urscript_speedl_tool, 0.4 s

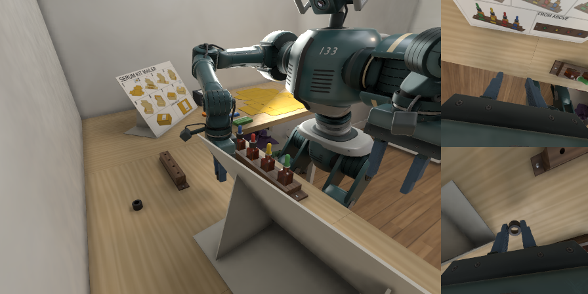R -16 382 518, -1 100 -1, -35 0 94, 25. L 294 260 326, -1 100 -1, -49 0 87, 47. Base. Camera 454, -2 49 87, 100 4 0

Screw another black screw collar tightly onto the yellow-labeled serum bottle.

speedl(in_tool([-0.186, 0.027, -0.139, 0.01, 0.00, -0.19]), a=5) # right
rq_move(221) # right
speedl(in_tool([0.000, 0.000, 0.000, 0.00, 0.00, 0.00]), a=5) # left
rq_move(145) # left
set_base([0.000, 0.000, 0.000])
